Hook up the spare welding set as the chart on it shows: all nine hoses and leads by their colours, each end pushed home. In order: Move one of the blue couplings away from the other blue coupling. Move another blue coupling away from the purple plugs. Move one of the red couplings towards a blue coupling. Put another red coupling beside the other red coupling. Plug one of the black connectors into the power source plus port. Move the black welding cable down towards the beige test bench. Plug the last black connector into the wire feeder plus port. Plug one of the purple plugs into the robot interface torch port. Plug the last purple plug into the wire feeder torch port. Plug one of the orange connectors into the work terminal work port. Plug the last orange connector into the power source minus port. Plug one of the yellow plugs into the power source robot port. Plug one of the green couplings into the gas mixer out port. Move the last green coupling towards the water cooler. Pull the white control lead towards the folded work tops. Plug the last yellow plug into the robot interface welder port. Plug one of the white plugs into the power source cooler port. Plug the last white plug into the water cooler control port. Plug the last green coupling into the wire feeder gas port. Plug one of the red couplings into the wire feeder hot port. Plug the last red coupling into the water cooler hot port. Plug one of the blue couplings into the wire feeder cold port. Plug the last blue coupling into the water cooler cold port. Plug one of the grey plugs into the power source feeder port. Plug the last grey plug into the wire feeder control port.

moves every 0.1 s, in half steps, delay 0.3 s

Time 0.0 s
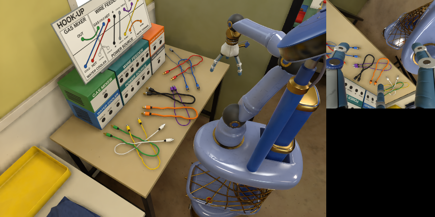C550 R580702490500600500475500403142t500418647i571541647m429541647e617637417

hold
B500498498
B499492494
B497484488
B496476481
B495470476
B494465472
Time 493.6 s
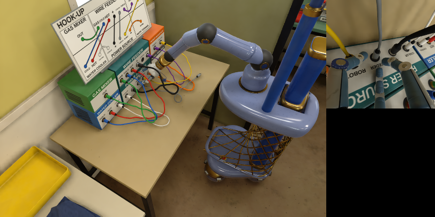C550 R462754526427568490447435445034t500459648i510506647m478509651e550654494

R577450494
R580446486500500498500t500502499
R584442485
R584442485
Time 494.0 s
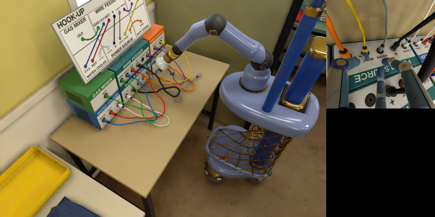C550 R476744528429570494445440441030t500462647i510506647m483511649e558642492

R587434493
R592428502500500498500
R593446510505512494500
R587476517509528491500
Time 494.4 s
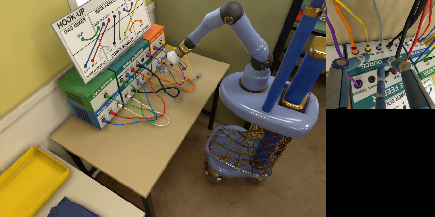C550 R494731525429571495445440441029t500464647i510506647m483511649e573627490

R580516522512544485500
R580550526514558477500e500502438
R581566529513564471500e457528389
R579564528513568471500
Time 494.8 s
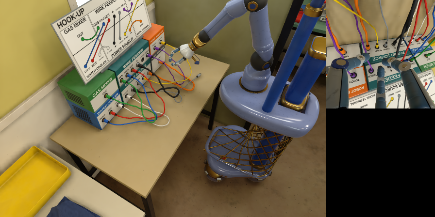C550 R513722529432573508435445448029t500464647i510506647m483511649e596615492

R579560534511570471500
R579562536507570471500
R578564538503568470500e434532515
R578564538501568470500e433524561
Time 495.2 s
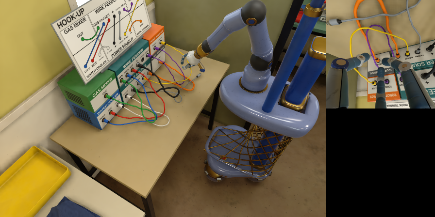C550 R529734535455581537411461476029t500464647i510506647m483511649e590619474

R576562540497568470500e434524596
R571560537491566471500e440530612
R540552538488552479500e450534611
R504540541491534487500e463534601
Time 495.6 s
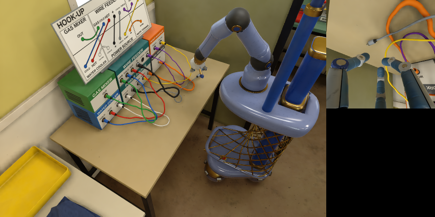C550 R549750544502585553406484530029t500464647i510506647m483511649e577627475

R476526538495518493500e475530582
R460516532e486524561
R470508519e494514536
R489502507
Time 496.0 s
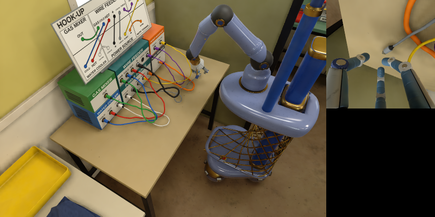C550 R556760553531585542420499560029t500464647i510506647m483511649e565634497

hold
hold
Rt500493500m501499499
Rm506496498
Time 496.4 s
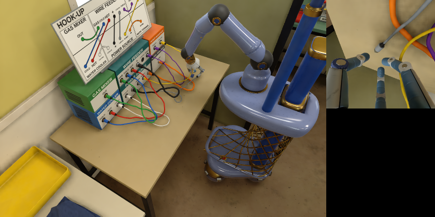C550 R551762556532586541421500561029t500464647i510506647m483511649e563637505

R500500500m506496498
Rm505496498
Rm503498499
hold
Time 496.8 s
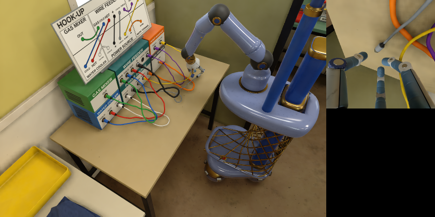C550 R551761556531586541421500561031t500459647i510506647m484510648e564637505

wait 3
R502526504498508502500e491516525
R503552508495514506500e482532542
R503558508496510504500e477536532
R504548504496504502500e476534516
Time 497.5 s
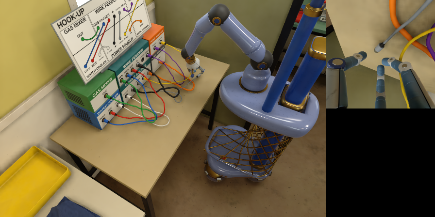C550 R551762556531586541421500561028t500457647i510506647m490506647e563637505

R502528500e485520505
R500508500500500502500e496506502
Ri502500501
Ri503500501
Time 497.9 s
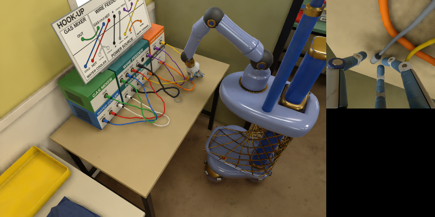C550 R552773557532587536425500566028t500457647i510506647m490506647e559645512

Rt500510500m505497499
Rt500513504i502500501
Rt500516502i496497499
Rt500518499i492494498
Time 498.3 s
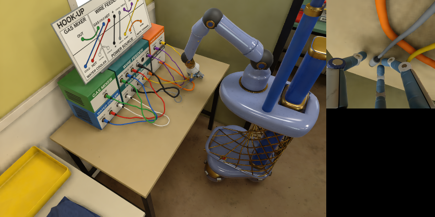C550 R552774557532588536425500567027t500457647i509506646m490506647e558645512

Rt500523495i490493497
Rt500524493i495496498
Rt500524492i495494495m503498498
Rt500525490i496490494m505494496
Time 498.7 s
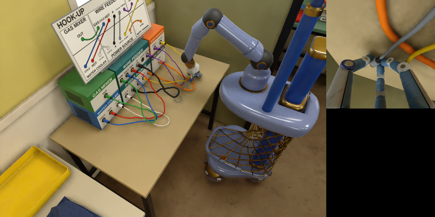C550 R551774557532588536425500566011t500475649i507505647m493504646e558645512

Rt500526488i498485493m507489493
Rt500527487i496480492m508483492
Ri493478490m508478490
Ri490477488m509478489
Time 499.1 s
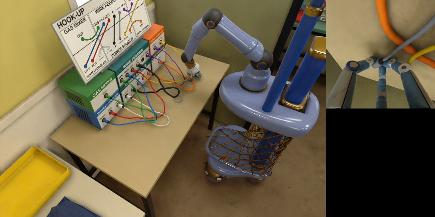C550 R552774557532588536425500566011t500482649i506510647m493509647e558645512

hold
R500498500t500513494i495493496m504493497
R500476500t500526486i480485485m518485485
R500450500t500536477i469479471m529478472
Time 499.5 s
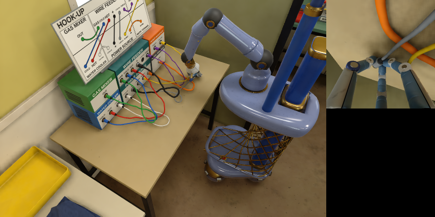C550 R551774557532588536425500566010t500481650i508508647m494508646e558645512

R502438500t500532482i474480478m525480478
R502440500t500532481i473479476m525479477
R500462500t500535478i470478471m528477472e521478492
Rt500537475i467476467m531476468
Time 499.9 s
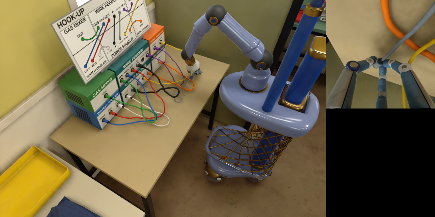C550 R551767557531588536425499566009t500482649i506509646m496509646e562641512

Rt500539474i466476465m532475466
hold
Rt500538474
hold
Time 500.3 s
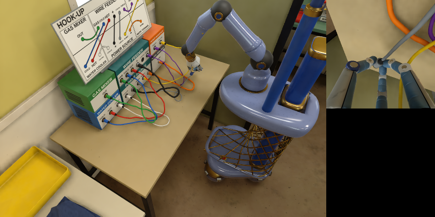C550 R551760557532588536425500566009t500482649i506509646m496509645e567635511

R506486497
R519464488
R531438475500498500500
R540414464500496498500
R526400459502484496500
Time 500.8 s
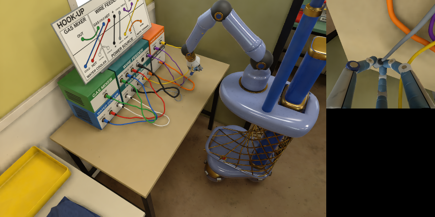C550 R552759557532588536425500566009t500483649i506509646m496509645e567635510

R499398456505464494500
R474402457507448495500
R458408461509438495500
R446412462511442493500
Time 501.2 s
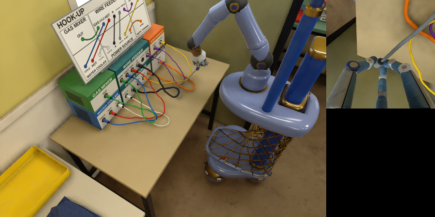C550 R558742550530587539421499562009t500483649i506509646m496509645e583622505

R436414461513456495500
R435434467510492497500
R442464480506540499500e430522493
R447490490502574498500e394540499
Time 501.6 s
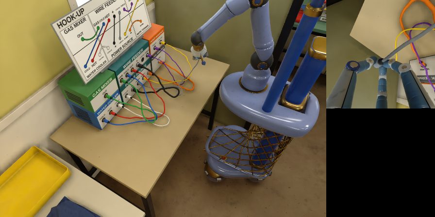C550 R550721542513584553403500524009t500483649i506509646m496509645e600614497

R454504495500584498500
R464508498500586500500
R466508500500586500500
R466508500500584500500e426564555
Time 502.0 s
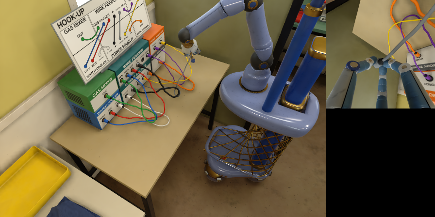C550 R537712537526581553410500544009t500483649i506509646m496509645e589617495

R466510502500584500500e442564576
R467508505500586500500e456564590
R470508503500586500500e473566604
R472508503500586500500e492566612
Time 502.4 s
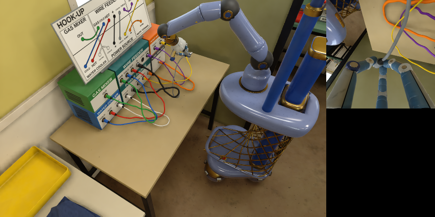C550 R530713535553581527455500589009t500483649i506509646m496509645e570630502

R472506503498586502500e507562609
R472506503498586502500e518554600
R472506503498586500500e531548590
R472506501498588502500e544534583
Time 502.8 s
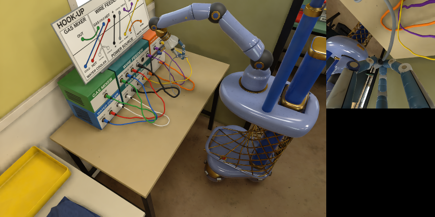C550 R523715535559581491517499598009t500483649i506509646m496509645e564644523

R472506499500588502500e558522578
R474506499500588502500e567510571
R472506497498588502500e576500562
R472504497498586502500e581492553
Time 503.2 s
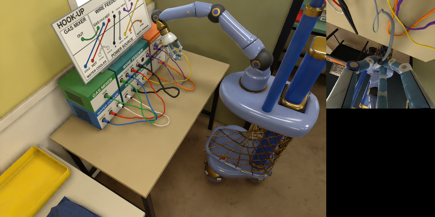C550 R516717534541581457573499568009t500483649i506509646m496509645e569654543

R472504497500586502500e584488545
R474504495500588502500e588490541
R474504495500588502500e585494535
R473504493502586504500e576492524
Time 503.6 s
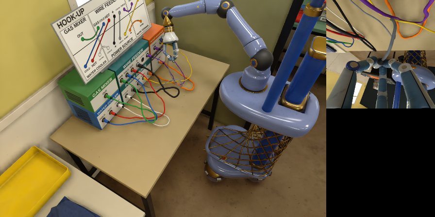C550 R511718533512581442598499518009t500483649i506509646m496509645e584655556

R471504493502586504500e561482510
R471502491500586502500e543464490
R471502487500586502500e517430455
R471506485502586502500
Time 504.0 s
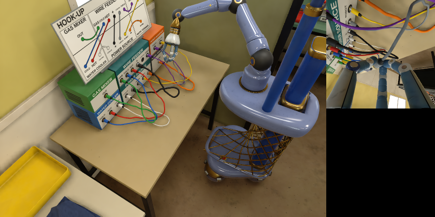C550 R503720533471581450586499448009t500483649i506509646m496509645e601654563

R471508485502586502500
R473506487502578502500
R477500492502566502500
R481498494502558502500
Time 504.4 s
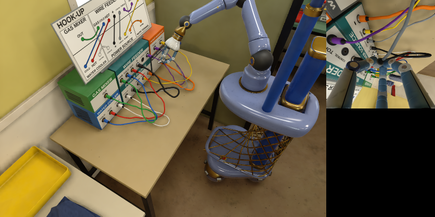C550 R497721532449582473544499410009t500483649i506509646m496509645e604639553

R479498494502554500500
R475498493502556500500
R470500497504558500500
R461506506504548500500
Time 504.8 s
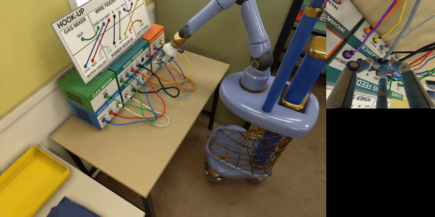C550 R490723531442581507486499401009t500483649i506509646m496509645e591623522

R444514520504530500500
R438518532502514500500
R447512531
R466504521
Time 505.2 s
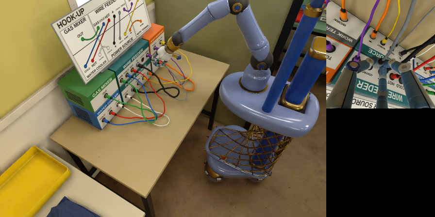C550 R484724532449581529449499414009t500483649i506509646m496509645e579624502

hold
R496498500
hold
R500500500
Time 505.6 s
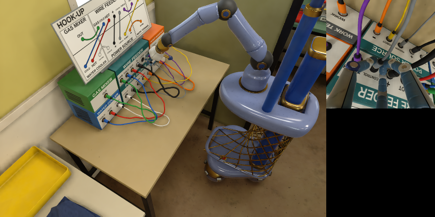C550 R474727538452581533444500417009t500483649i506509646m496509645e570631505

hold
hold
R492498501496506496500
R486498503493508491500
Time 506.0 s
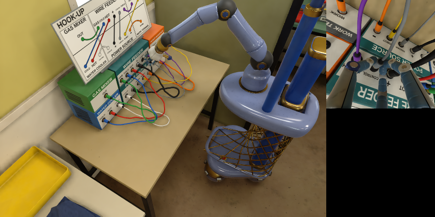C550 R472727538451581533444500417009t500483649i506509646m496509645e570631505

R487500505
R489500505498502498500
R489498507
R489500507
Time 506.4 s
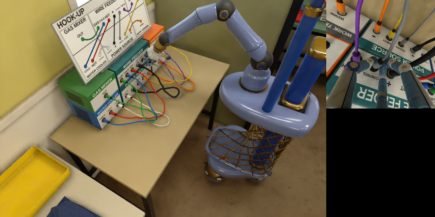C550 R471727538455583532441500419009t500483649i506509646m496509645e568633507

R491500505
hold
hold
R487500507500502500500
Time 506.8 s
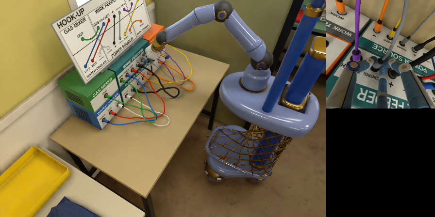C550 R469727540456584532441500420009t500483649i507509646m497509645e567635508

R481500510500506500500m530475467
R479498510500506502500
R479500510500504502500
R483498508
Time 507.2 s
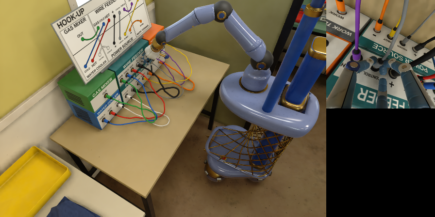C550 R469727540456584532440500420009t500483649i507509646m497509645e566635509

R485500507502502502500
R492500503502498502500
R500500500502494502500
R502500500500494502500
